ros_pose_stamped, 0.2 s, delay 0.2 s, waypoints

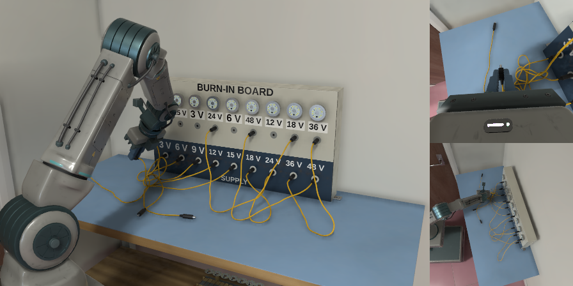R 538 330 125, 0 63 -77, 100 -1 -1, 11. Base. Camera -253 -696 545, 72 63 -29, 66 -75 -2
pose: {position: {x: 0.5377, y: 0.3299, z: 0.1254}, orientation: {x: -0.671, y: -0.661, z: -0.238, w: 0.239}}
gripper: {position: 0.0111}
base: {forward: 0.0000, left: 0.0000, turn_left: 0.000}

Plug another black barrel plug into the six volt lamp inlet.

pose: {position: {x: 0.5892, y: 0.2554, z: 0.1854}, orientation: {x: -0.800, y: -0.497, z: -0.283, w: 0.180}}
gripper: {position: 0.0004}
base: {forward: 0.0002, left: 0.0000, turn_left: 0.000}
